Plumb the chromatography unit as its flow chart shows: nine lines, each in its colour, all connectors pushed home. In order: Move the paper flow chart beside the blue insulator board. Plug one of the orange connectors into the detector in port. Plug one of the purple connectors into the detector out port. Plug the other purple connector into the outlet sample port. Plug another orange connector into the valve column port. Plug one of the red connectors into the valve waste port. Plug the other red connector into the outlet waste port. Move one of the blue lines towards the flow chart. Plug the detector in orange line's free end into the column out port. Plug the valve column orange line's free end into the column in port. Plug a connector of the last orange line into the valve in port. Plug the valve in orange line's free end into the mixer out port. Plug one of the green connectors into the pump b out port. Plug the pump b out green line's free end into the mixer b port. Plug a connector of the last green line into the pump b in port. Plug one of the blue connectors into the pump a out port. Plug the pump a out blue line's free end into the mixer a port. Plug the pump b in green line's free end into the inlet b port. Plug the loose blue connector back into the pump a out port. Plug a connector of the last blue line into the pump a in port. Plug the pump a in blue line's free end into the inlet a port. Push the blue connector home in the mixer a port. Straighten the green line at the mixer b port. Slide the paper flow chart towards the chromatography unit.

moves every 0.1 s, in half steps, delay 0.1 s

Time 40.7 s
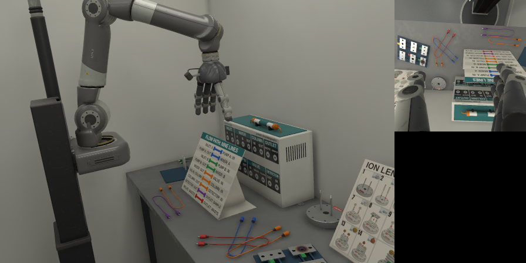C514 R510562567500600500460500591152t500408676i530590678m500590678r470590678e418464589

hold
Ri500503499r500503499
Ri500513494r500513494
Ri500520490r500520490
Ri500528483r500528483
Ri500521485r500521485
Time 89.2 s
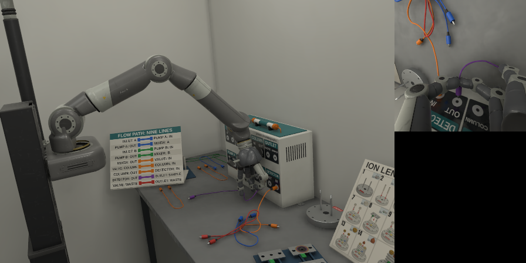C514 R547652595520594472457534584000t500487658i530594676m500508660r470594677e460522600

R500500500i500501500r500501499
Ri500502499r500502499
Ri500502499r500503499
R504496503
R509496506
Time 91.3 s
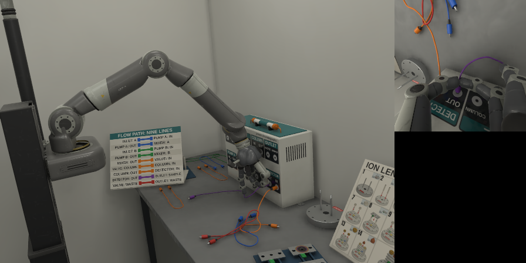C514 R550650597531593479454534582000t500487659i530595676m500508661r470595676e459517599

hold
R505496505t500511493i500502499m500484490r500502499
R507494505500498498500t500517488i500505498m500475481r500505498
R511494508500496500500t500522483i500503499m500468473r500503499
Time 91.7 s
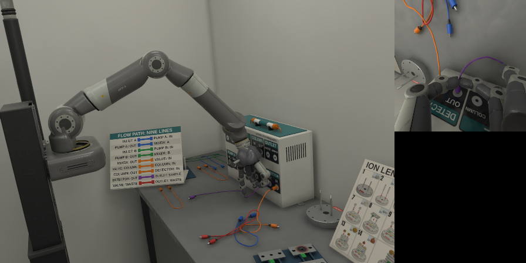C514 R550650598531593479454534582000t500487659i530595676m500508661r470595676e459517599

R515494509500494500500i500501500r500501500
R520494512t500522483i500498501r500498501
R522494514500496498500i500497501m500467473r500497501
R524492515
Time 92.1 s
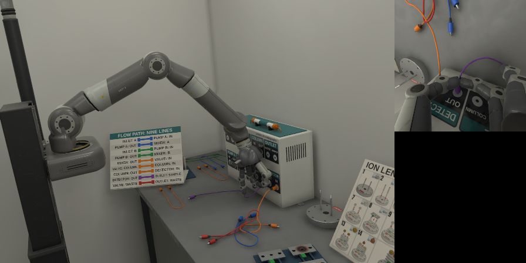C514 R550651598530593479452534581000t500488659i530597675m500508661r470597675e459518598

R525490517
R520494514
R522494514
hold
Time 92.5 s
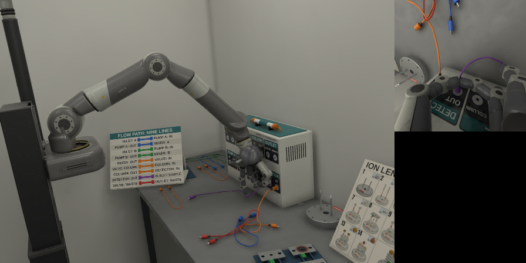C514 R551650598530593479452534581000t500488659i530595676m500508661r470595676e460519598

hold
R511496508
R502498502t500522484
R502500502t500516488i500508497m500476481r500508497
R502500502t500503495i500517491m500494493r500517491
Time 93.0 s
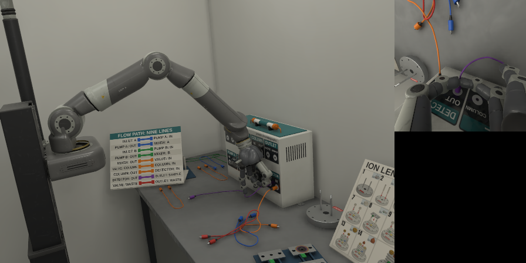C514 R551650598531593480452534581000t500488659i530595676m500508661r470595676e459518598

Rt500494499i500522487m500508499r500522487
Rt500493500i500516489m500510500
R502496502t500493500i500513490m500511501r500513490
Rt500496500i500505495m500505501r500508493
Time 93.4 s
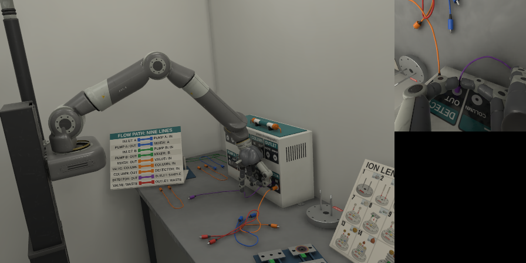C514 R551651599532593480451534581006t500484658i530617663m500513659r470616664e459518598

Rt500499500i500508493m500501500
R498498500i500504496r500503497
R493492503
R482486507500504500500
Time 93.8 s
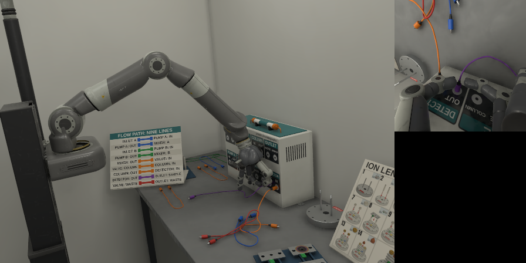C514 R551650598532593480451534580014t500481658i530624658m500518660r470624658e459518598

R463476513502516502500
R443470522504532503500e470462537
R428472525507554503500e466464548
R415482526509572504500e467472547
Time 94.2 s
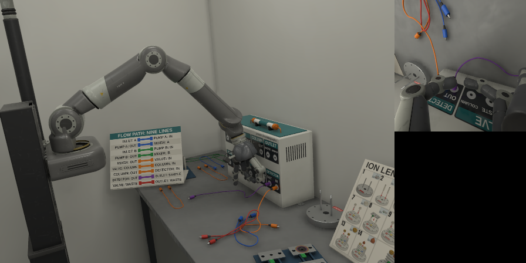C514 R544645601528593478462532587014t500481658i530624657m500517660r470625657e455512603

R416492523510582502500
R421500519510586502500
R427504519510586500500
R429508519511584498500
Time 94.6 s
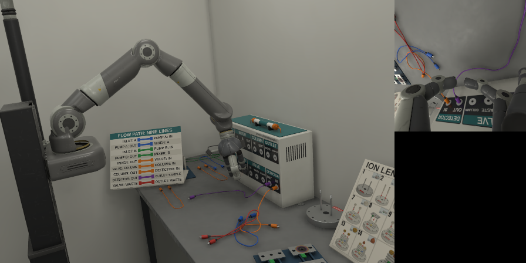C514 R525643606513596473518524595013t500481658i530624657m500517660r470625657e448506612

R430510523511584496500
R434512526509584494500
R441510533507584493500
R446508536506582491500
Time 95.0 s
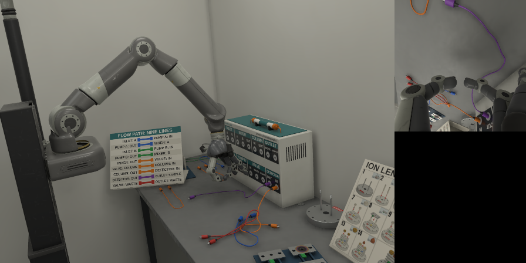C514 R510645611500597477574515566013t500481658i530624657m500517660r470625657e444504617

R448508535504582491500
R447508533504584491500
R447508531502584490500
R448510529498582489500
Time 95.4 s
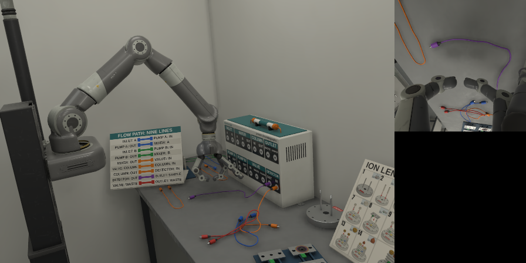C514 R498647619495598482599507508013t500481658i530624657m500517660r470625657e438503625

R448514529496582489500
R448518527496582491500
R451524523495574493500
R459530521495564493500
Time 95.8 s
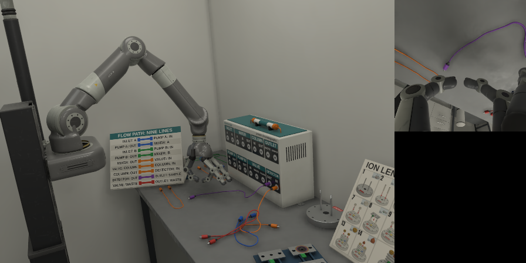C514 R486650626492598484585498447013t500481658i530624657m500517660r470625657e431504635

R471534513495544495500
R484532507496524499500
R493522503500510500500
R498514502
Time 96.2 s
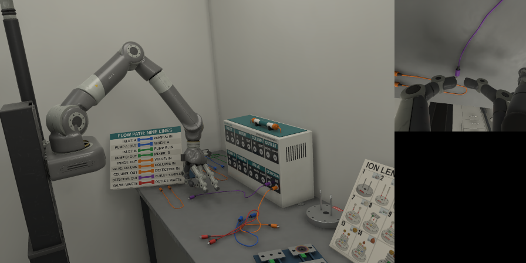C514 R479657629490598484560493420013t500481658i530624657m500517660r470625657e428509643

R498506500500500500500
hold
hold
hold
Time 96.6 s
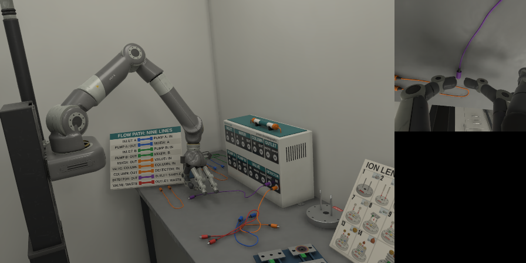C514 R479659629490598484559493420013t500481658i530624657m500517660r470625657e429510643

R502506498500504500500
R506514501500508500500
R506524503500508500500
R506530503500506500500
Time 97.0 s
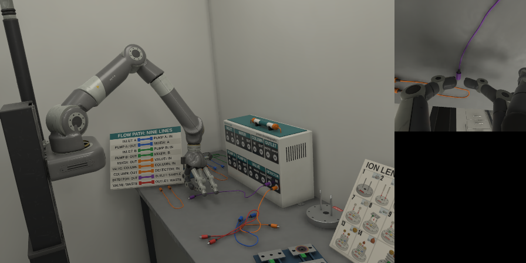C514 R479660629490598484557493418013t500481658i530624657m500517660r470625657e429512643

R504532501500504500500
R502530500
R500524500
R500514500
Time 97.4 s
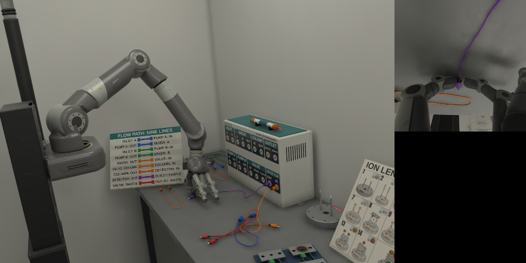C514 R480667629489598484554493416013t500481658i530624657m500517660r470625657e433518645

hold
R500502498
hold
Rt500504500m500496500
Rm500495500
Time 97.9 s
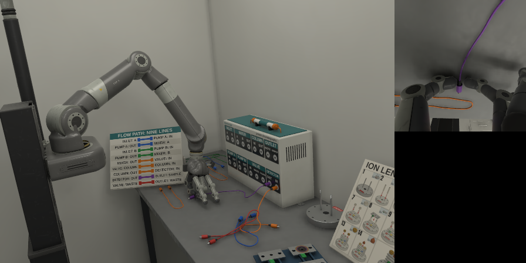C514 R480669630489598485554493416013t500481658i530624657m500517660r470625657e433519645

Rt500504500m500495500
Rt500504500m500495500
Rm500495500
Rt500503500m500495500
